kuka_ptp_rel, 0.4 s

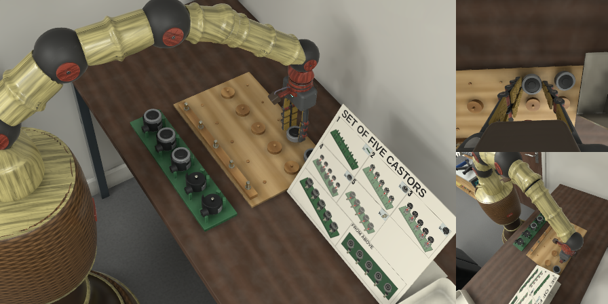R joints -10 54 22 52 0 52 -8, 789 130 52, 0 0 -100, 31 -95 0, 48. Torso joints 258. Base. Camera 314 -1071 1491, 14 62 -77, 97 -23 -1

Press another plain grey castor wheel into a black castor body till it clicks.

PTP_REL {A1 0.82, A2 -13.81, A3 6.31, A4 13.66, A5 0.01, A6 -6.15, A7 -0.82}
GRIP(39.0)
